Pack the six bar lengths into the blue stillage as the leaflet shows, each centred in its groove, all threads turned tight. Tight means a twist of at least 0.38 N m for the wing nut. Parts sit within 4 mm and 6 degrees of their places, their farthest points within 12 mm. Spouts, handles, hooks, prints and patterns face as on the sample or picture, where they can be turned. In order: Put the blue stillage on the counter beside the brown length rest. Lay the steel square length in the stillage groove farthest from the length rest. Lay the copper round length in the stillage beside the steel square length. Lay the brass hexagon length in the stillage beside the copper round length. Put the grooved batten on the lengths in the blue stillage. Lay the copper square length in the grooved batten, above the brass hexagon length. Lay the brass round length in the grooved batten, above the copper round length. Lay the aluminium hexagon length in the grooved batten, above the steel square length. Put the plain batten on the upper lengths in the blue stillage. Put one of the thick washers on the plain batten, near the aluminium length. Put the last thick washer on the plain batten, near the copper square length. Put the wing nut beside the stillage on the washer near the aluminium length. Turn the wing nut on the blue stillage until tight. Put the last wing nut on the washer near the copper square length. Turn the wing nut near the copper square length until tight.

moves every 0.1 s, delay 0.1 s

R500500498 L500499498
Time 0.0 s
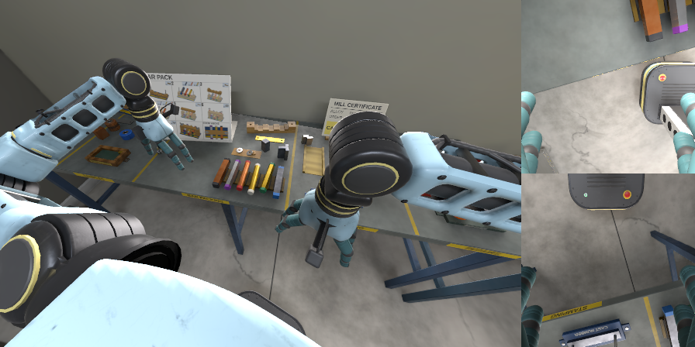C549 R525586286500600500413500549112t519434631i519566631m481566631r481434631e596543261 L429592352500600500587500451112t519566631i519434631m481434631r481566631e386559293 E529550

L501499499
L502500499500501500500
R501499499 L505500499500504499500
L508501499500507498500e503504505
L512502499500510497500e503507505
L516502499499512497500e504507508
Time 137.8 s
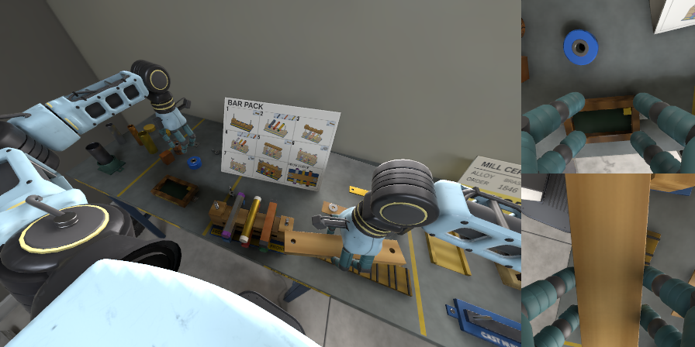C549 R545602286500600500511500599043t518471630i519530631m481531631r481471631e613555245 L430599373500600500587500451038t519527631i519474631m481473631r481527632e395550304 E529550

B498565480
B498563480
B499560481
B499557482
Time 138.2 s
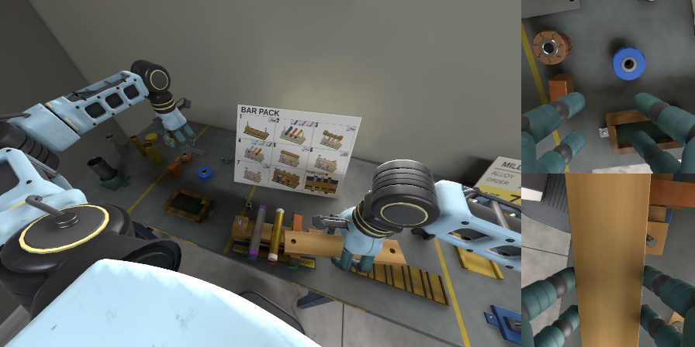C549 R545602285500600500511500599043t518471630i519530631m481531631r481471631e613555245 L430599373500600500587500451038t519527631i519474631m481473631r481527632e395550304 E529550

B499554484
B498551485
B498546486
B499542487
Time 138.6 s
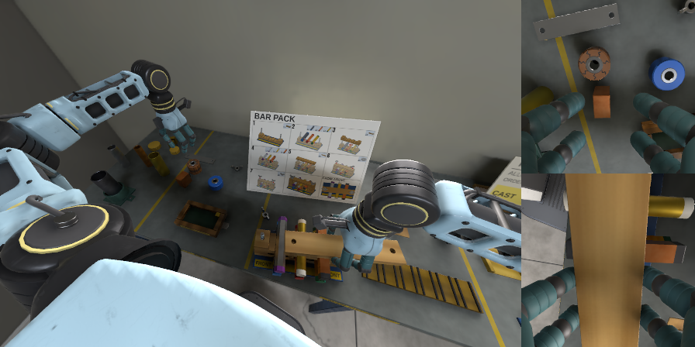C550 R545602285500600500511500599043t518471630i519530631m481531631r481471631e612555245 L430599373500600500587500451038t519527631i519474631m481473631r481527632e395550304 E529550

B499537488
B499532490
B499527492
B499522493
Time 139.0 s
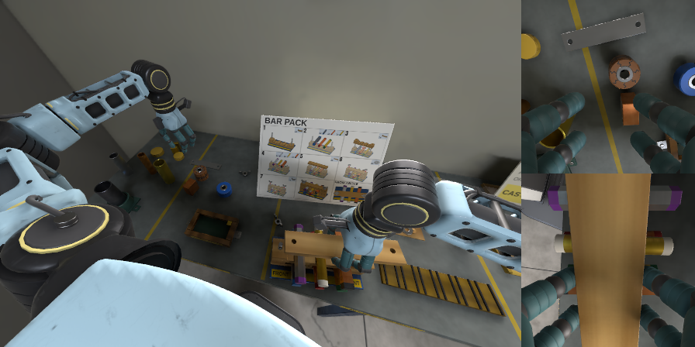C550 R545602285500600500511500599043t518471630i519530631m481531631r481471631e612555245 L431599373500600500587500451038t519527631i519474631m481473631r481527632e394550305 E529550

B499516495
B500510497
hold
hold
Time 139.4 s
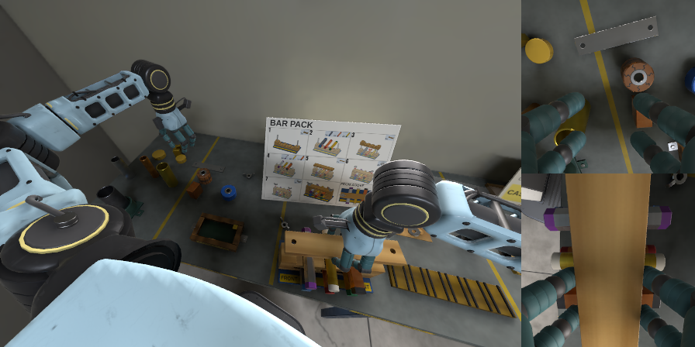C550 R545602285500600500511500599043t518471630i519530631m481531631r481471631e611555245 L431599373500600500587500451038t519527631i519474631m481473631r481527632e393550306 E529550

hold
hold
hold
hold
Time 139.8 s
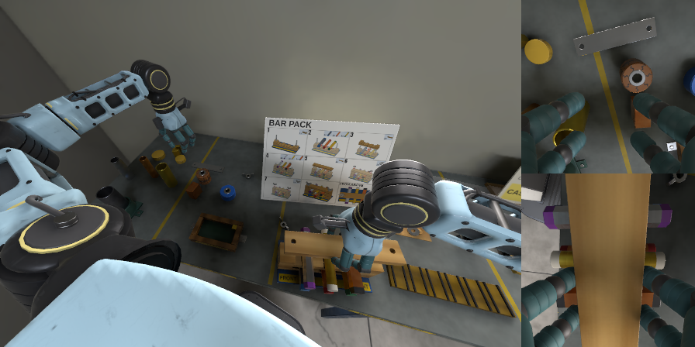C549 R544602285500600500511500599043t518471630i519530631m481531631r481471631e610555246 L430599373500600500587500451038t519527631i519474631m481473631r481527632e392550306 E529550

hold
hold
hold
R500487498
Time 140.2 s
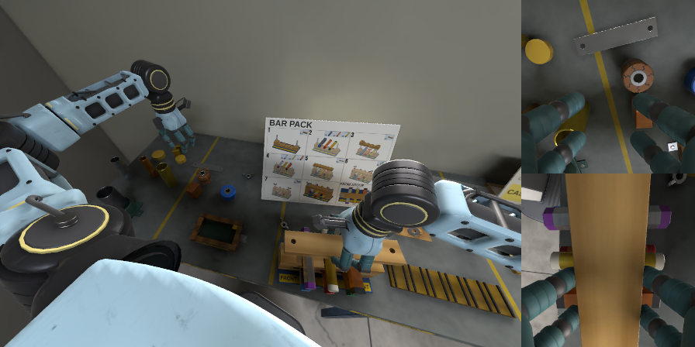C549 R545602285500600500511500599043t518471630i519530631m481531631r481471631e610555246 L430599373500600500587500451038t519527631i519474631m481473631r481527632e393550306 E529550

R498477501
R486481511
R473496523
R463513533
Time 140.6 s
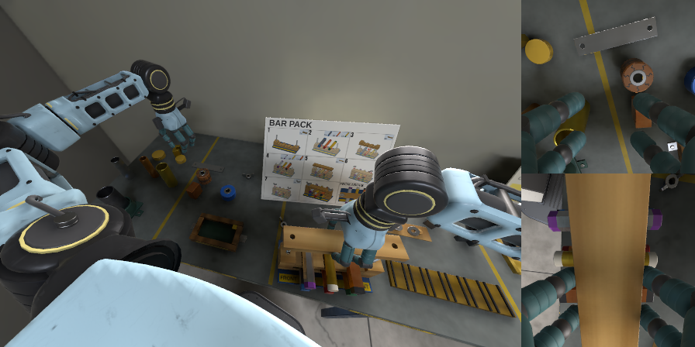C549 R542597288500600500511500599043t518471630i519530631m481531631r481471631e609553248 L430599373500600500587500451038t519527631i519474631m481473631r481527632e392550306 E529550

R460523536
R465525531
R473521523
R484513513
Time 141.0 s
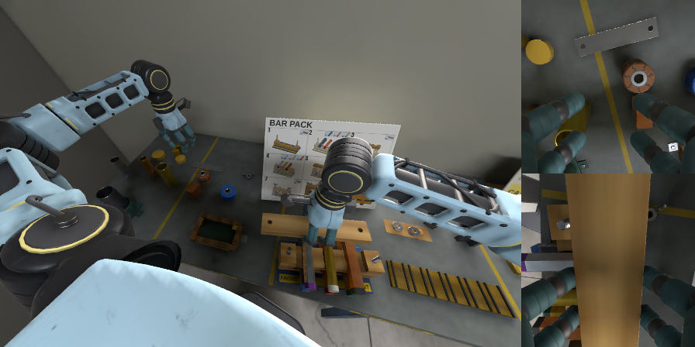C550 R530604299500600499511501599043t518471630i519530631m481531631r481472631e598555260 L430599373500600500587500451038t519527631i519474631m481473631r481527632e393550306 E529550

R492506505
hold
hold
hold
R509500490
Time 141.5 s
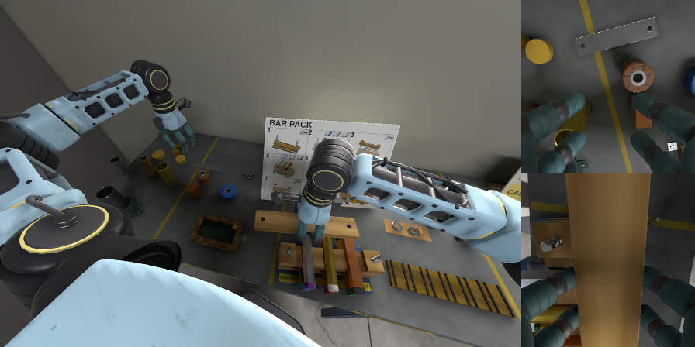C549 R527606302500600500511500599043t518471630i519530631m481531631r481471631e594557263 L430599373500600500587500451038t519527631i519474631m481473631r481527632e393550306 E529550

R518501481
R527501472e528498476
R532501468
R534501467
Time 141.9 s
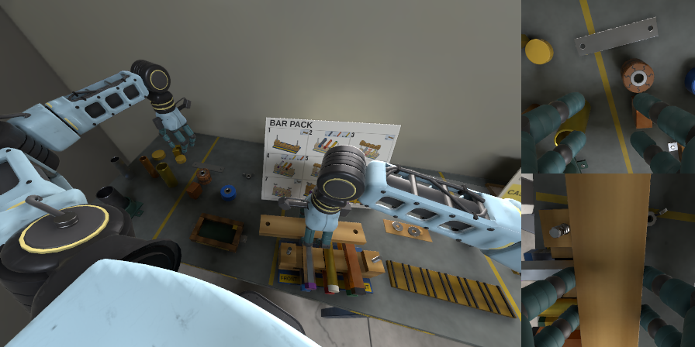C550 R532607297500600500511500599043t518471630i519530631m481531631r481471631e599557259 L430599373500600500587500451038t519527631i519474631m481473631r481527632e393550306 E529550

R532502468500500500500
R525505475
R516508483
R508509491i501452474m501452474r501546475
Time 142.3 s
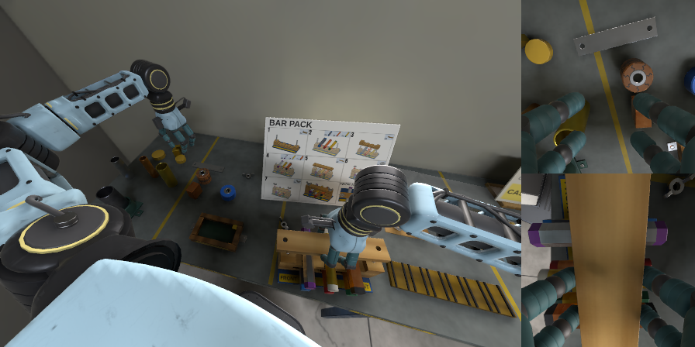C549 R542608287499600501511499599043t518471630i519530631m481531631r481471631e608557248 L430599373500600500587500451038t519527631i519474631m481473631r481527632e392550306 E529550

R503509496
R501506498
hold
hold
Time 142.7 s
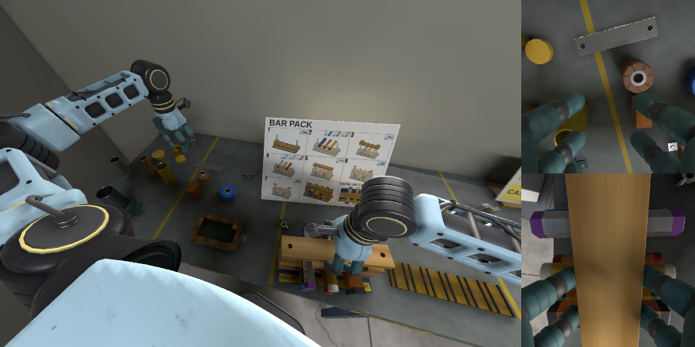C549 R544611285500600501511499599043t518471630i519530631m481531631r481471631e610558246 L430599373500600500587500451038t519527631i519474631m481473631r481527632e393550306 E529550

hold
R501509499
R501517499
R501521499
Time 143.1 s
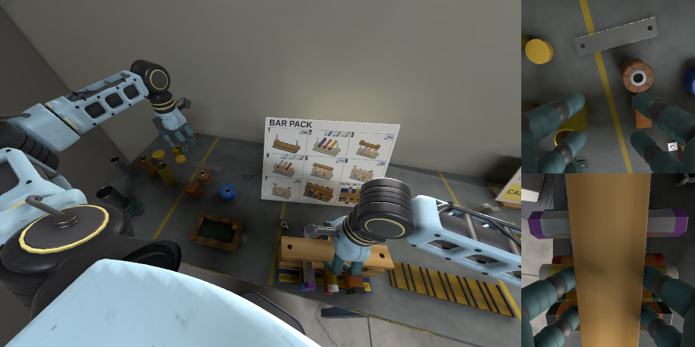C549 R544612285500600500511500599043t518471630i519530631m481531631r481471631e610558246 L430599373500600500587500451038t519527631i519474631m481473631r481527632e393550306 E529550

R500518498t500524493i501462483m501462483r501537484
R500511498t500508499i500486497m500486497r500514497
Rt500499500i500501500m500501500r500499500
Rt500497500i500503500m500503500r500497500
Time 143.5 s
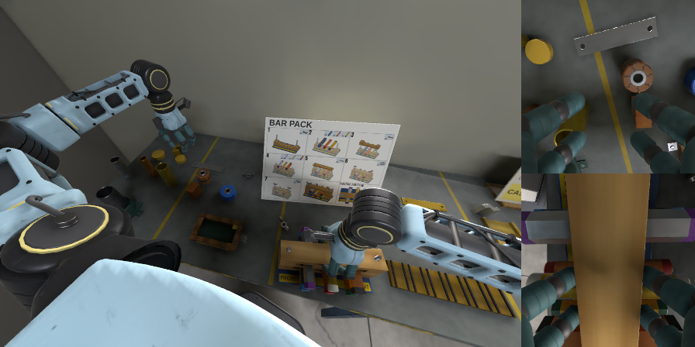C549 R544618285500600500511500599044t518470630i519531631m481531631r481471631e609562245 L430599373500600500587500451038t519527631i519474631m481473631r481527632e392550306 E529550

Rt500496500i500504500m500504500r500496500
hold
hold
Rt500498500r500497500
hold
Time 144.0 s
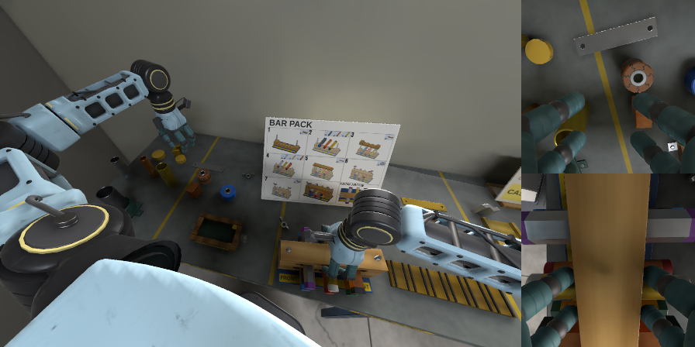C549 R544618285500600501511500599053t518466630i519535631m481535631r481466631e609562245 L430599373500600500587500451038t519527631i519474631m481473631r481527632e393550306 E529550

hold
R500488499t500499501
R503477500t500506501i500494500m500494500r500506500
R515470505t500512500i500488500m500488500r500512500
R530471510t500512500i500488500m500488500r500512500
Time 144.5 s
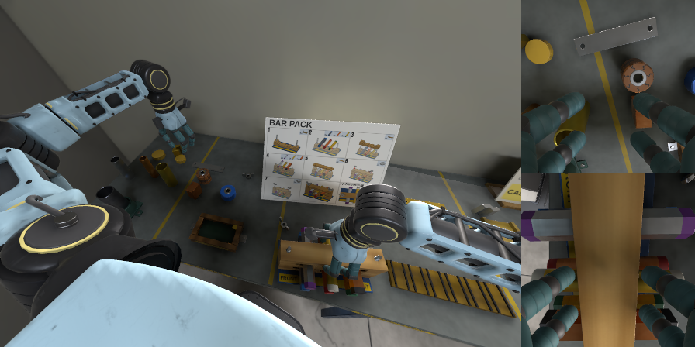C549 R544614285500600501511499599049t518468631i519533631m481533631r481467631e610560245 L430599373500600500587500451038t519527631i519474631m481473631r481527632e393550306 E529550

R545479516t500504500i500492500r500508500
R554487520t500509498i500486497m500487497r500514497
R559494523t500504500i500496500m500496500r500504500e511492478
R560497524t500512497i500484495m500484495r500516495
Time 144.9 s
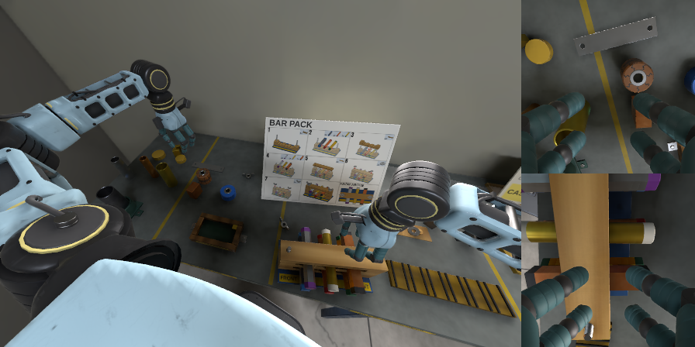C549 R558607291499600500511500599024t518479630i519519630m481520630r481481630e614557239 L430599373500600500587500451038t519527631i519474631m481473631r481527632e392550306 E529550

R561499524t500499501i500501501m500501501r500499501
R560500523t500498501i500503501r500497501
R561500523
R561501523i500504501r500496501
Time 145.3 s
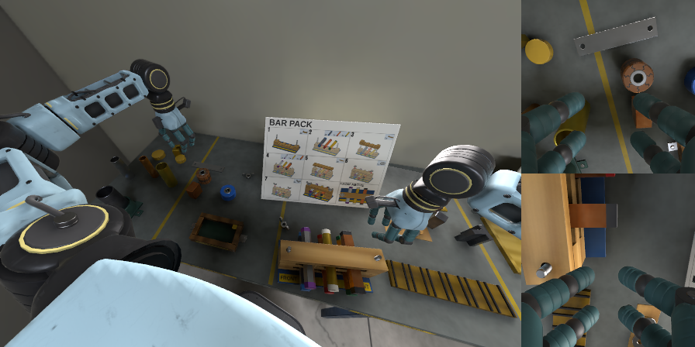C549 R578607299499600500511500599020t518481631i519517630m481517630r481483630e616555232 L430599373500600500587500451038t519527631i519474631m481473631r481527632e392550306 E529550

R561503523
R560507523
R557515522e496503510
R553525521e495505512
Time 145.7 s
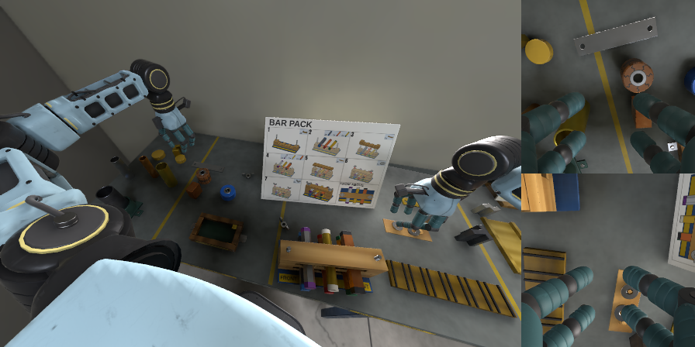C549 R598608307499600500511500599023t518480631i519519631m481519631r481481631e616555232 L430599373500600500587500451038t519527631i519474631m481473631r481527632e392550306 E529550

R544536517e494509513
R534544513
R521544507
R511538503
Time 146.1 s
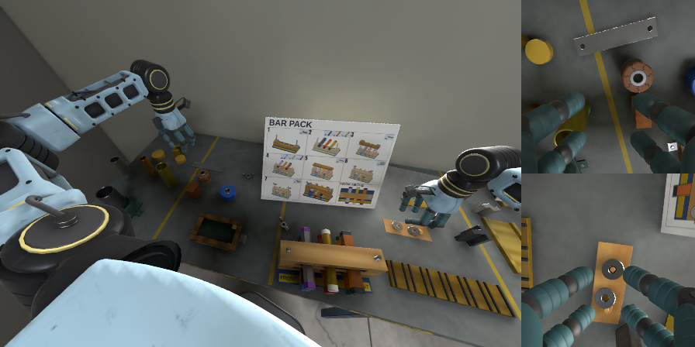C549 R613619313499600500511500599023t518480631i519520631m481519631r481480631e615558235 L430599373500600500587500451038t519527631i519474631m481473631r481527632e392550306 E529550

R504525500500500499500
hold
hold
hold
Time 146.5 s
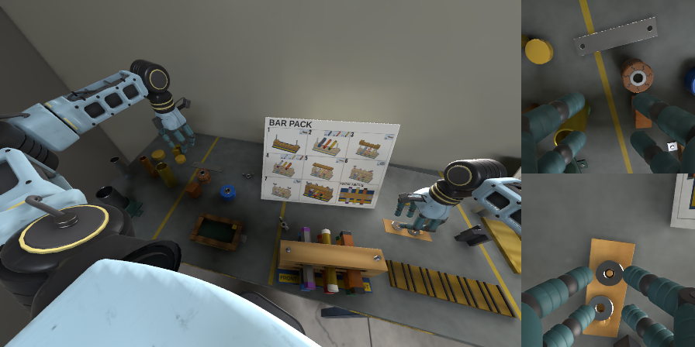C549 R614628313499600500511500599023t518480631i519520631m481519631r481480631e613562237 L430599373500600500587500451038t519527631i519474631m481473631r481527632e392550306 E529550

hold
R499509500
R499518500
R499524500
R500525499501500499500
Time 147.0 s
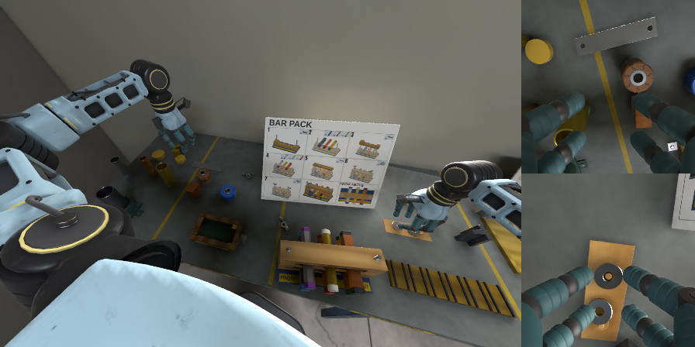C549 R614630314500600500511500599023t518480631i519520631m481519631r481480631e613563238 L430599373500600500587500451038t519527631i519474631m481473631r481527632e392550306 E529550

R500522499
R500519499
R500512499
hold
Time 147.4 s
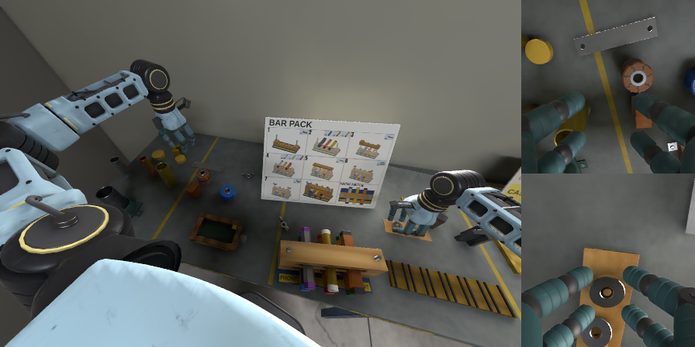C549 R614638314500600500511500599023t518480631i519520631m481519631r481480631e612566238 L430599373500600500587500451038t519527631i519474631m481473631r481527632e392550306 E529550

hold
Rt500505500i500495500m500496500r500504500
hold
Rt500505500m500496500r500504500
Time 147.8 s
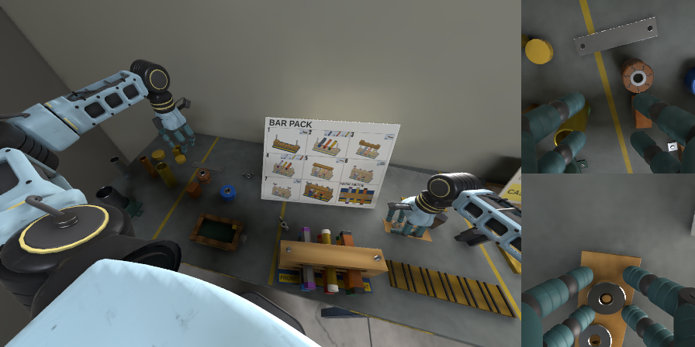C549 R614639314501600501511499599022t518481631i519519631m481519631r481481631e612567239 L430599373500600500587500451038t519527631i519474631m481473631r481527632e392550306 E529550

Rt500505500i500495500m500496500r500504500
Rt500505500i500496500m500496500r500504500
Ri500496500m500496500r500504500
Rt500501500i500499500m500499500r500501500
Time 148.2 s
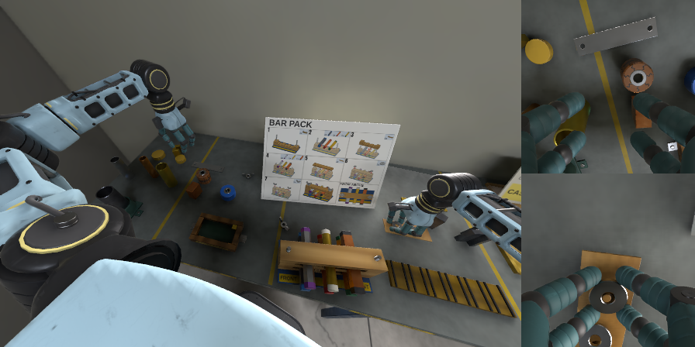C549 R614639314501600501511499599009t518488631i519513631m481514631r481485631e612567239 L430599373500600500587500451038t519527631i519474631m481473631r481527632e392550306 E529550

Rt500504498i500493497m500493497r500507497
Rt500508496i500487494m500487494r500513494
Rt500510495i500485493m500484493r500516493
hold
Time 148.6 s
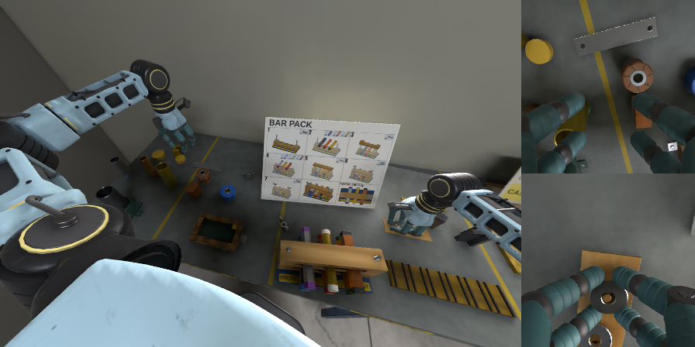C549 R614639314501600501511499599004t519490630i519510630m481512630r481488630e612567239 L430599373500600500587500451038t519527631i519474631m481473631r481527632e392550306 E529550

hold
R500487498t499508497
R500473498m500489495
R498455498e506480497
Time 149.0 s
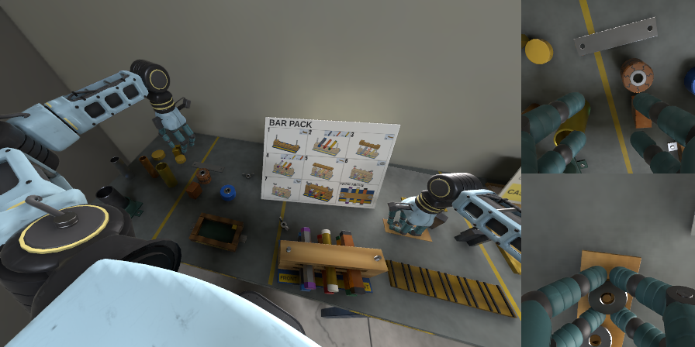C549 R614639314501600501511499599001t519492629i519509629m481509629r481490630e612567238 L430599373500600500587500451038t519527631i519474631m481473631r481527632e392550306 E529550

R495444497
R486439495
R475441492
R461451488
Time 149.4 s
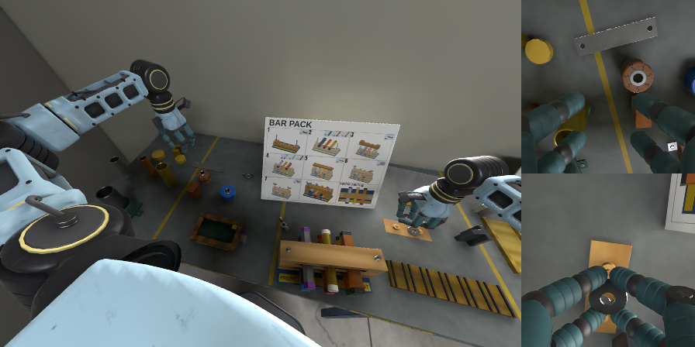C549 R612623314501600501511499599001t519492630i519509629m481509629r481490630e614560236 L430599373500600500587500451038t519527631i519474631m481473631r481527632e392550306 E529550

R450462485
R441475482499500501500
R437485481e499495503
R435493481e497498507
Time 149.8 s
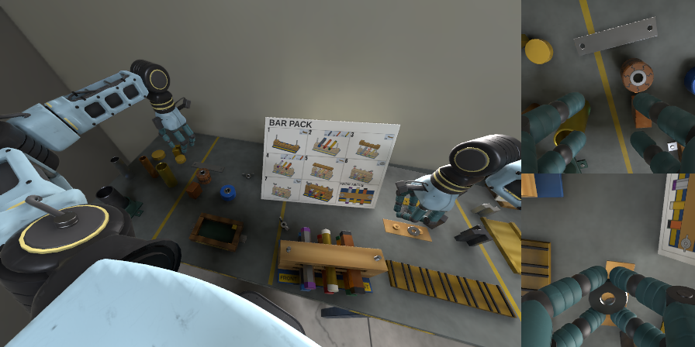C549 R598608310501600501511499599001t519492630i519509629m481509629r481490630e615556234 L430599373500600500587500451038t519527631i519474631m481473631r481527632e392550306 E529550

R434497481e495497512
R433500480
R433500480
R433500480
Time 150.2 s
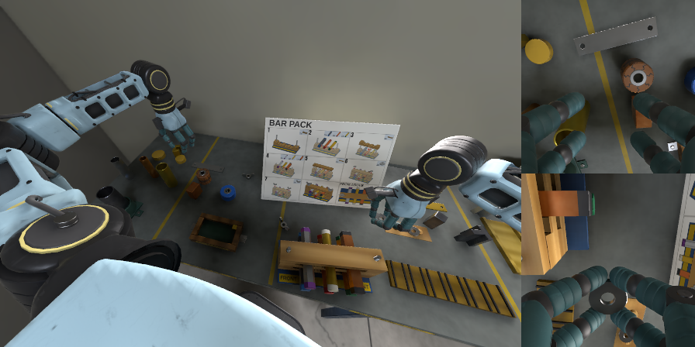C549 R576607304501600501511499599001t519492630i519509629m481509629r481490630e614555237 L430599373500600500587500451038t519527631i519474631m481473631r481527632e392550306 E529550

R433500480
R433500480
R434500480
R434500481
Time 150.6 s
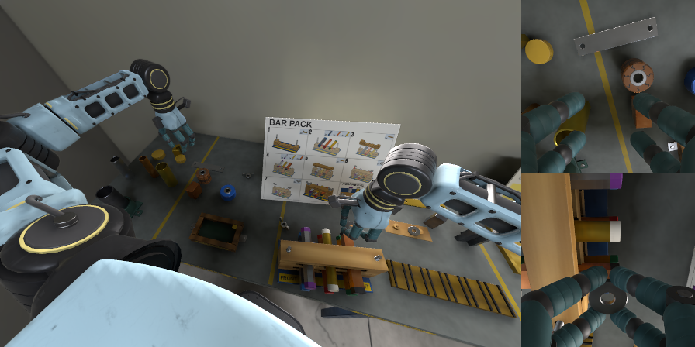C549 R554607298501600500511499599001t519492630i519509629m481509629r481490630e610555246 L430599373500600500587500451038t519527631i519474631m481473631r481527632e392550306 E529550

R434500481
R435501481
R438503481
R448506484
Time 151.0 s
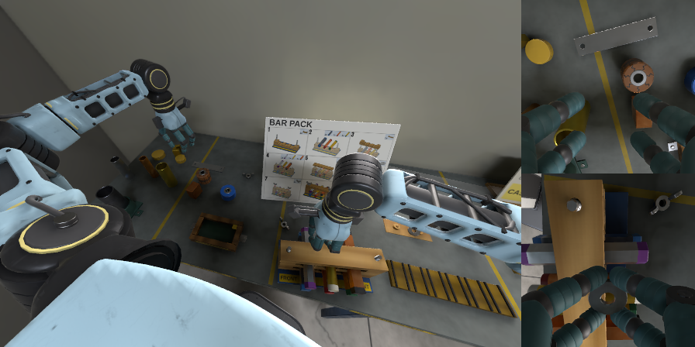C549 R532607293501600500511500599001t519492630i519509629m481509629r481490630e600556258 L430599373500600500587500451038t519527631i519474631m481473631r481527632e393550306 E529550

R460507487e473503520
R477506492e484502511
R489503495e493499505
Ri501488495m501489495r501512495
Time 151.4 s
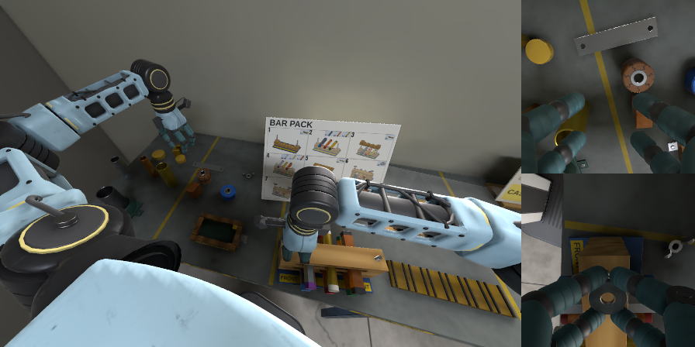C550 R518609289501600500511500599001t519492630i519509629m481509629r481490630e591558265 L430599373500600500587500451038t519527631i519474631m481473631r481527632e393550306 E529550

Ri501488495m501489495r501512495
Ri501488495m501489495r501512495
Ri501488494m501489495r501512494
R501502499i501488494m501489495r501512494
R501507499i501488494m501489495r501512494
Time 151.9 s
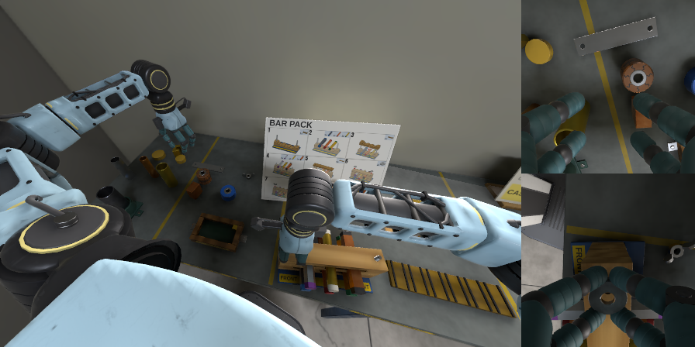C549 R517610288500600500511500599001t519492630i519509630m481509629r481490630e590558266 L430599373500600500587500451038t519527631i519474631m481473631r481527632e393550306 E529550

R501511499t498507497i502488495m502489495r502512495
R501512498i502488495m502489495r502512495
R501510499i502488495m502489495r502512495
Ri502488494m502488495r502512494
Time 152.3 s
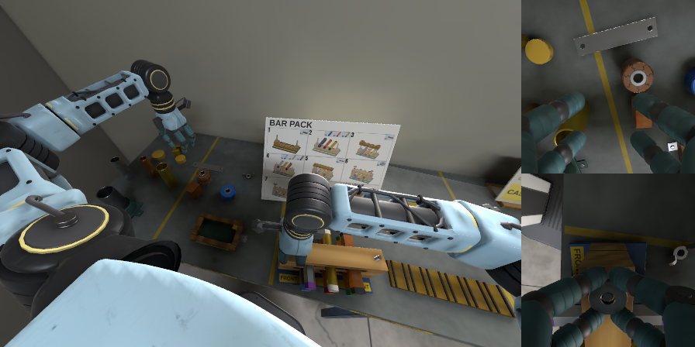C549 R517613288500600500511500599001t519492630i519509630m481510629r481490630e590559266 L430599373500600500587500451038t519527631i519474631m481473631r481527632e393550306 E529550

Ri502488494m502488495r502512494
Ri502488495m502488495r502512495
Ri502488495m502488495r502512495
Ri502488494m502488494r502512495
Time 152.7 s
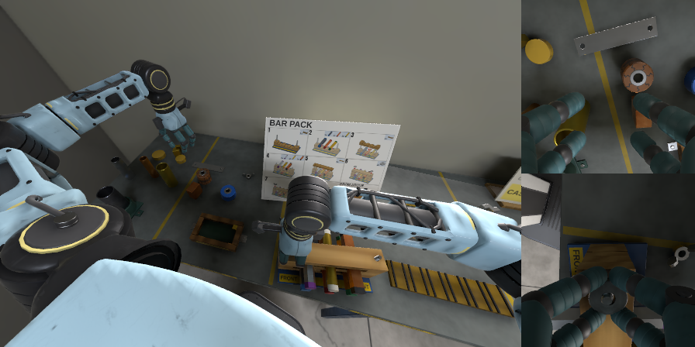C549 R517614289500600500511500599001t519492630i519509630m481510630r481490629e590560266 L430599373500600500587500451038t519527631i519474631m481473631r481527632e393550306 E529550

Rt499505498i501491496m501491496r501509496
R500500498t500502500i500497499m500497499r500503499
R500499498t500499500i500501500m500501500r500499500
Rt500497500i500503500m500503500r500497500
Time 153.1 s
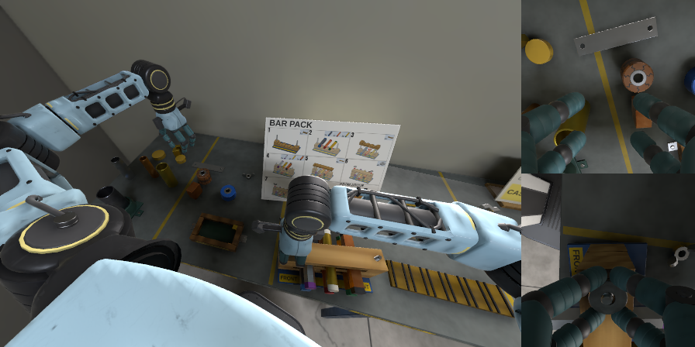C549 R517614289500600500511500599002t519492630i519510630m481511630r481489630e590560266 L430599373500600500587500451038t519527631i519474631m481473631r481527632e393550306 E529550

Rt500495500i500505500m500505500r500495500
Rt499488500i500511500m500511500r500489500
Rt499487501i500512501m500512501r500488501
Rm500507501r500492501
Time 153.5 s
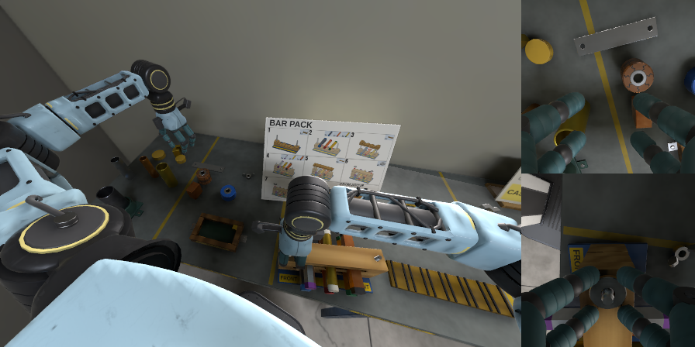C549 R517614288500600500511500599018t519483630i519517630m481518630r481482630e590560266 L430599373500600500587500451038t519527631i519474631m481473631r481527632e393550306 E529550

Rt500497501i500504501m500502501r500498501
Ri500499500m500499500r500501500
Rt500505499i500491498m500492498r500508498
R502494499t500510497i500485495m500486495r500514495
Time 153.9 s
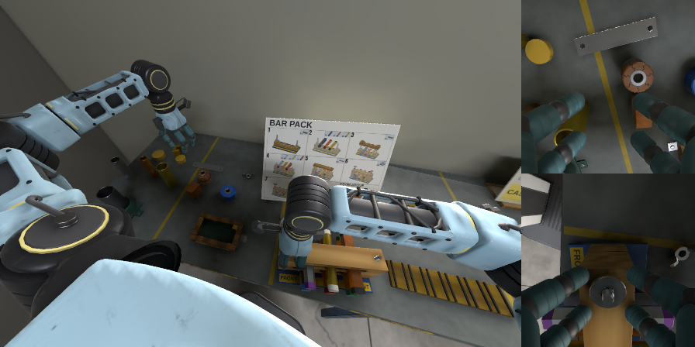C549 R517614288500600500511500599028t518477631i519522631m481522631r481478631e590560266 L430599373500600500587500451038t519527631i519474631m481473631r481527632e393550306 E529550

R505484500t500511496i500483494m500484494r500516494
R518477502t500498501i500504502m500504502r500497502
R538480506
R556487509i500511504m500510504r500490504
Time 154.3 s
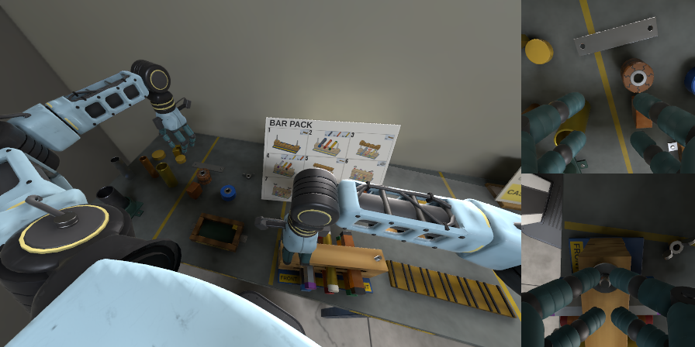C550 R520609289500600500511500599011t519484629i519512629m481513629r481487628e592558265 L430599373500600500587500451038t519527631i519474631m481473631r481527632e393550306 E529550

R564494511
R548497508
R526499504
hold
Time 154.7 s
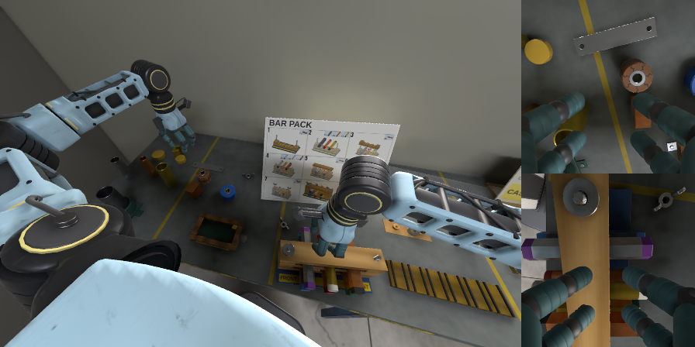C549 R537607292499600500511500599023t518480631i519519631m481519631r481480631e603557254 L430599373500600500587500451038t519527631i519474631m481473631r481527632e392550306 E529550

hold
hold
hold
R505489499
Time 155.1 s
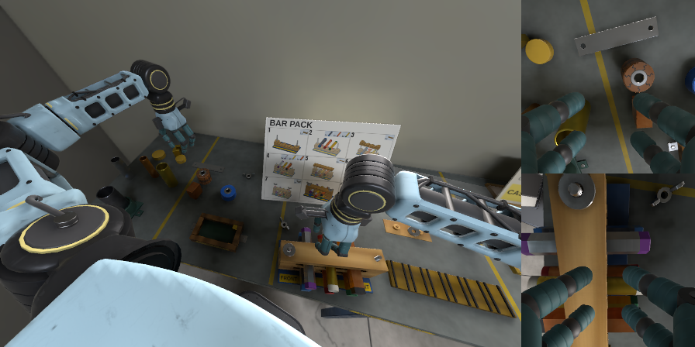C550 R539607293500600500511500599023t518480631i519519631m481520631r481480631e604556253 L430599373500600500587500451038t519527631i519474631m481473631r481527632e393550306 E529550

R511479500
R529479504
R548487508
R563496511
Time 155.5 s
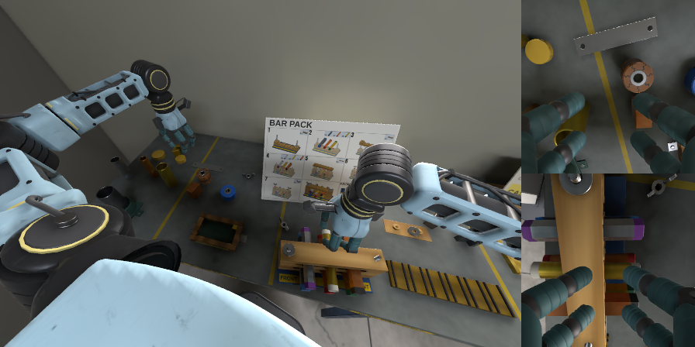C549 R544601294500600500511500599023t518480631i519519631m481520631r481480631e606554251 L430599373500600500587500451038t519527631i519474631m481473631r481527632e393550306 E529550

R570501512
R571504512
R571506513
R570506513
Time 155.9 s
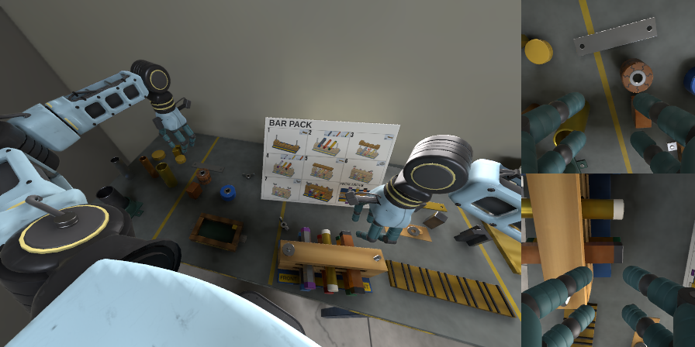C549 R566601298499600500511500599023t518480631i519519631m481520631r481480631e613555239 L430599373500600500587500451038t519527631i519474631m481473631r481527632e392550306 E529550

R571506513e509499478
R571507512e507497482
R571507512
R571509512
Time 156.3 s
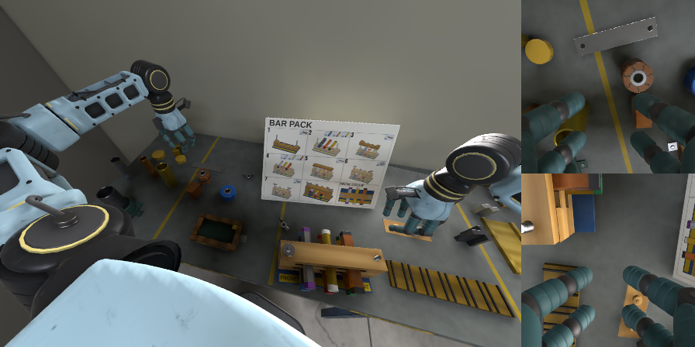C549 R589604302499600500511500599023t518480631i519520631m481520631r481480631e617555231 L430599373500600500587500451038t519527631i519474631m481473631r481527632e392550306 E529550

R570511513
R567518513
R563527512
R554539509
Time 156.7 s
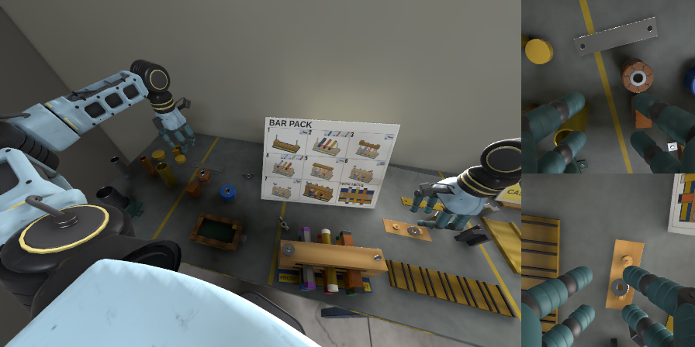C549 R612608307499600500511500599023t518480631i519520631m481520631r481480631e617555230 L430599373500600500587500451038t519527631i519474631m481473631r481527632e392550306 E529550

R542548507
R527549504
R514542502
R506527500
